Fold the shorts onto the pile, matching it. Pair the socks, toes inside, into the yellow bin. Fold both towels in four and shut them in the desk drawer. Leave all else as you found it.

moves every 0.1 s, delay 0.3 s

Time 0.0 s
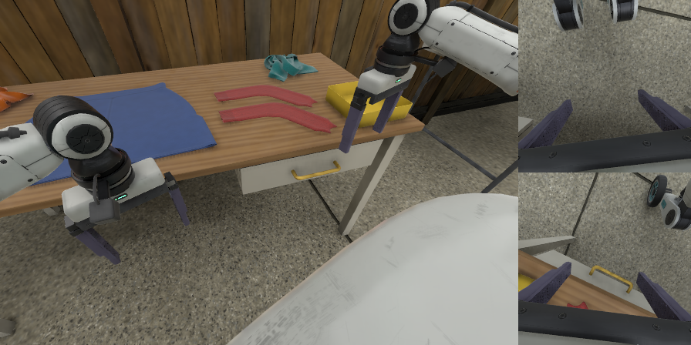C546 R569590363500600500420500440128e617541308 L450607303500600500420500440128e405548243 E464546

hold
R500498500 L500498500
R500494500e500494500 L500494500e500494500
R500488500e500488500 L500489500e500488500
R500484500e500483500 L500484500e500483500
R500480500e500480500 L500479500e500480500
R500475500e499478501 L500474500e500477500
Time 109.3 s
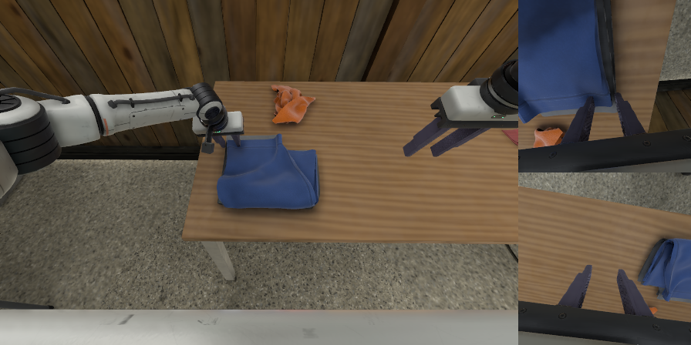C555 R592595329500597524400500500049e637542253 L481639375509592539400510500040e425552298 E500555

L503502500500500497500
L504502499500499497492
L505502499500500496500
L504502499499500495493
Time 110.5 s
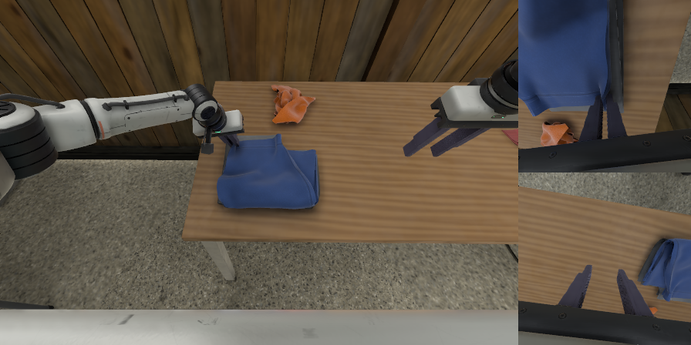C555 R593595329500597524400500500049e637542253 L484639375518590539402520500008e423554297 E500555

hold
L501501500
L501499501
L500496503
L500494504500501500497
L499494506
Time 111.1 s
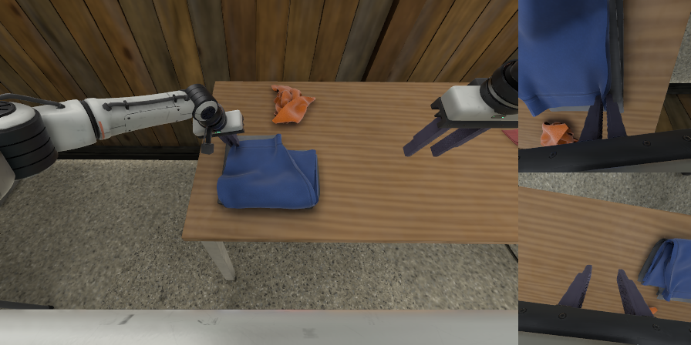C555 R593595329500597524400500500049e637542253 L484639375518590539402519500008e423554297 E500555

L498496507
L498498508
L498499509
L498500508
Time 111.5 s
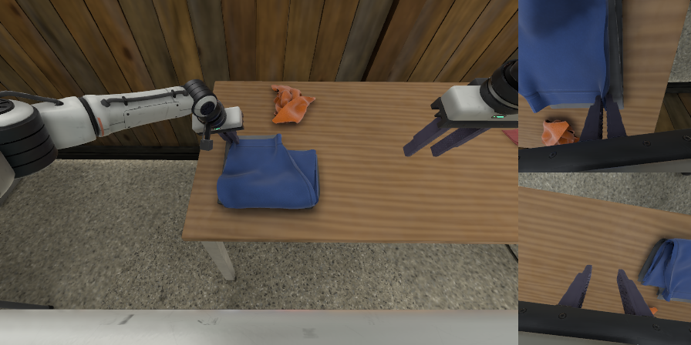C555 R592595329500597524400500500049e637542253 L483637377518590539402519500008e423553297 E500555

L498500508
L498500509
L498500508
L498502507
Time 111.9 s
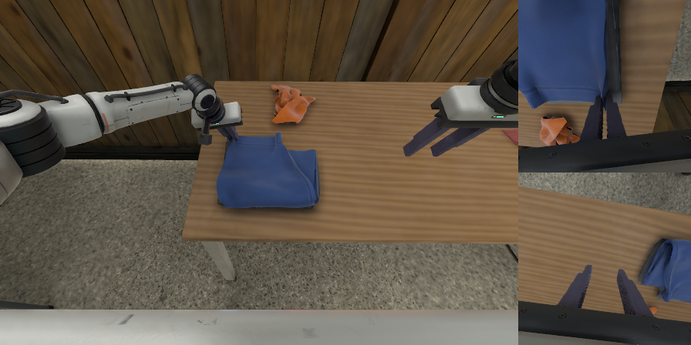C555 R592595329500597524400500500049e637542253 L483637380518590539402519500007e426554298 E500555

L497504506
L498504505
L499503503
L500502502
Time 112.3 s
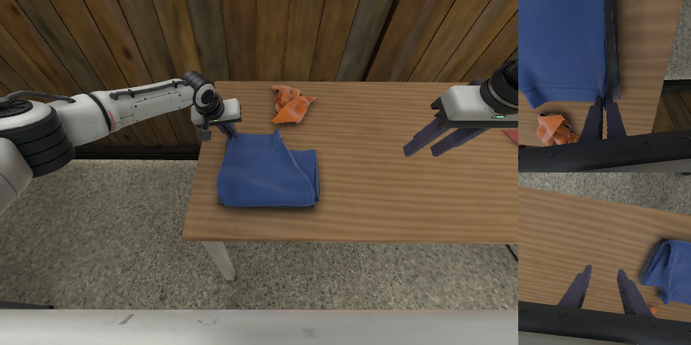C555 R592595329500597524400500500049e637542253 L482637384518590539402519500007e429555298 E500555

hold
hold
hold
L496498499500499500513
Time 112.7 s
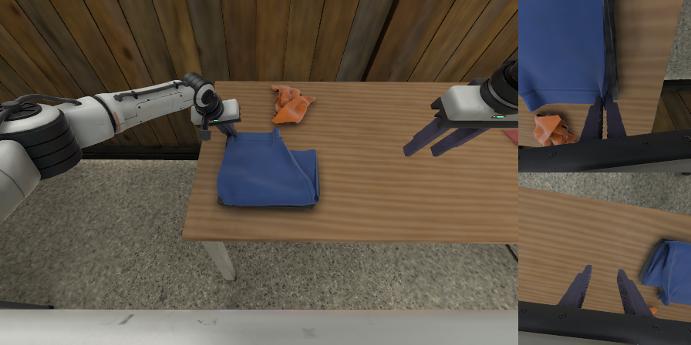C555 R592595329500597524400500500049e637542253 L481638385518590539402520500007e430556298 E500555

L492497499500499500520
L491498500
L493499500500500500527
L493500500
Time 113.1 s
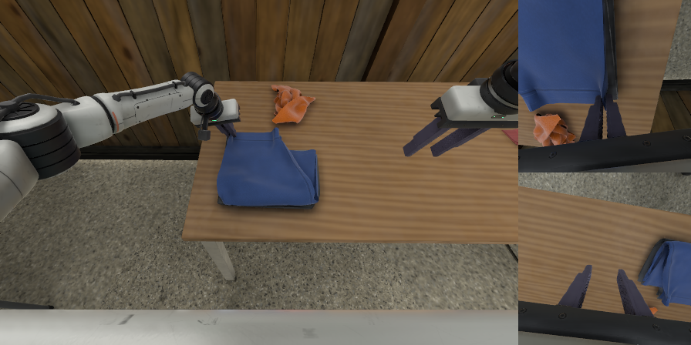C555 R592595329500597524400500500049e637542253 L480638385518590539402520500007e429556298 E500555

L493500500
L493500499
L492500499
L492500500
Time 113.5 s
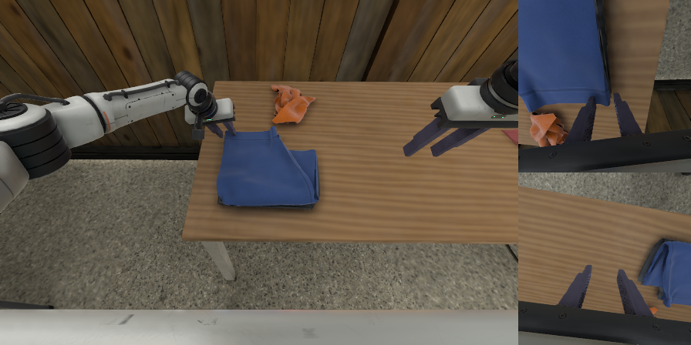C555 R592595329500597524400500500049e637542253 L477637385518590539402519499034e426555298 E500555

L492500500
L492499500
L492499500
L492499500e495496500
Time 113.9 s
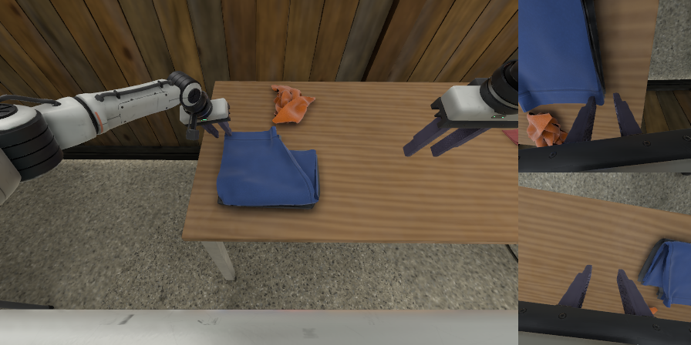C555 R593595329500597524400500500049e637542253 L473637385518590539402520499034e424555297 E500555

L492500500
L491500500
L492499500500500501500
L493492500500500503500
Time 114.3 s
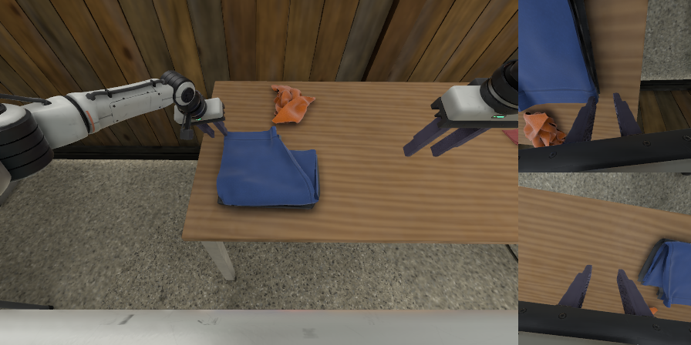C555 R593595329500597524400500500049e637542253 L470637385518590539402519499034e421554296 E500555

L493483499500500507505
L490475497500500511500
L486469494499500513508
L482466490498500510500
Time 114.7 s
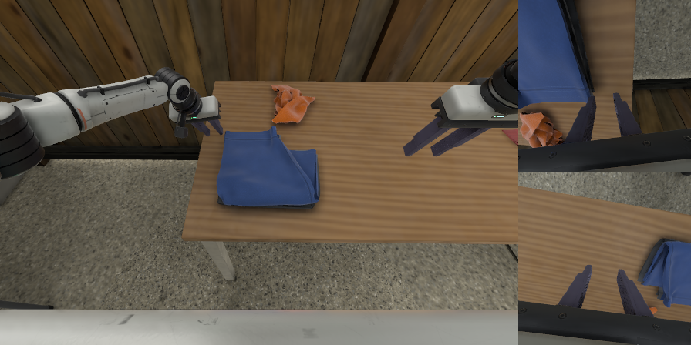C555 R593595329500597524400500500049e637542253 L467635385516591539402518499034e419553296 E500555

L479465485497500505500e481475495
L477467478496500501500e473476491
L475471473496500500503
L475475469496500500500
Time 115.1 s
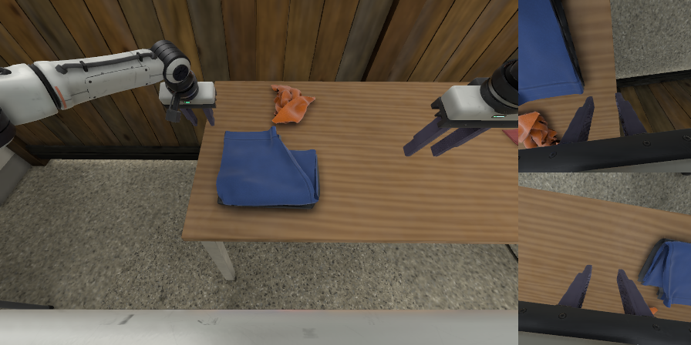C555 R592595329500597524400500500049e637543253 L459621381500593538400500500042e416544297 E500555

L475476468496500500500
L474480465496500500500
L474483464496500500500
R500500500 L474485463
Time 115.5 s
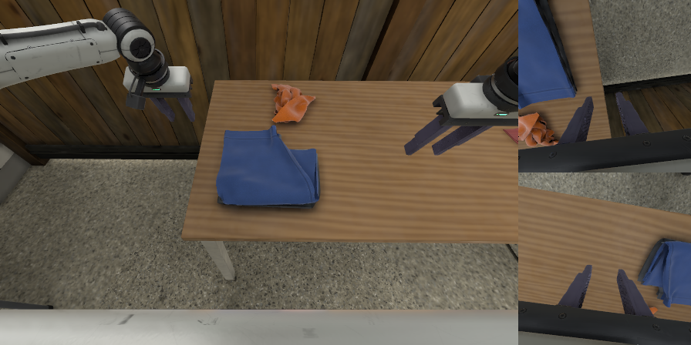C555 R593594329500597524400500500049e637542253 L448607369500594534400500499045e403534290 E500555

L474487463497500499503e473492472
L474489462496500499500
L474490461497500500504
L474493461497500500500
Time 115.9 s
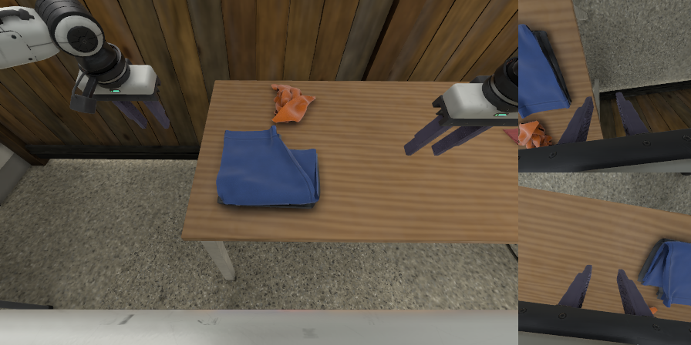C555 R592594329500597524400500500049e637542253 L437599353500595530400500499045e388531278 E500555

L475494463497500500500
L479495470
L485497478498500500500
L493499488
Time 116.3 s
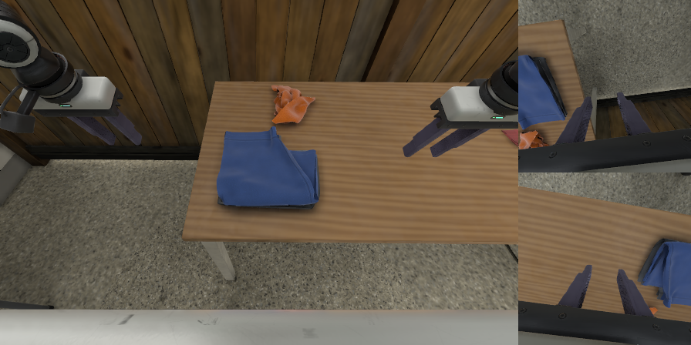C555 R592595329500597524400500500049e637543253 L425596336500596527400500499049e377530263 E500555

hold
hold
hold
hold
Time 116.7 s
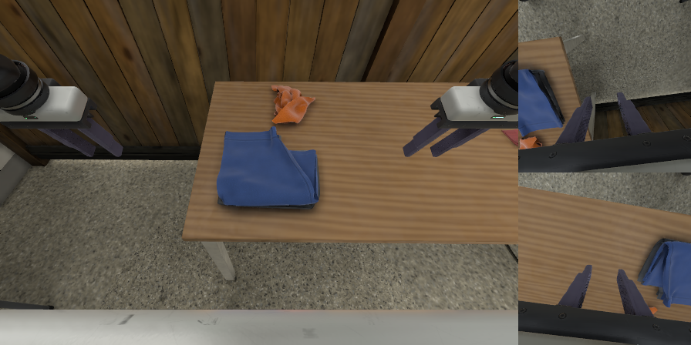C555 R593595329500597524400500500049e637542253 L420595328500597525400500500049e372531253 E500555

B500500497
B500500491
B500500484
B500500477
R501500500 B500500470
